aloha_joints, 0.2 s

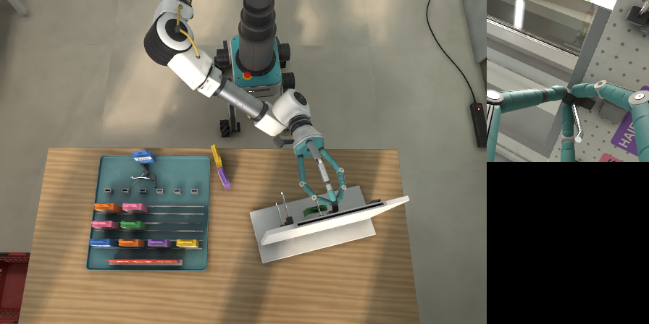R joints 103 17 -125 85 -24 -70 -37, 851 57 316, 95 16 26, 23 21 -95, 9, tips 0 -9 198, 10 6 199, -11 7 199. Torso joints 270. Base. Camera 997 -165 1139, -30 3 -95, 10 99 0
[1.790, 0.293, -2.183, 1.488, -0.417, -1.229, -0.651, 0.05, 0.000, -0.009, 0.198, 0.010, 0.006, 0.199, -0.011, 0.007, 0.199, 0.270, 0.000, 0.000, 0.000]

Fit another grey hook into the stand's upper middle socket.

[1.782, 0.287, -2.176, 1.480, -0.398, -1.226, -0.651, 0.00, 0.000, -0.006, 0.197, -0.012, 0.002, 0.191, 0.009, 0.003, 0.191, 0.270, 0.000, 0.000, 0.000]
